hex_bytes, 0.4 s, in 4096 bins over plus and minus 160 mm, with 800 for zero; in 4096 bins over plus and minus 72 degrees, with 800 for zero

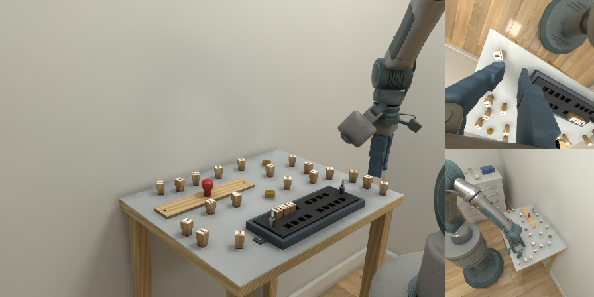R 400 412 1000, -1 100 -1, -58 -1 -81, 29. Camera 494, 1 34 94, 100 -2 0

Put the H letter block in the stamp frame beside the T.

92A6608E78097FA62AAE7
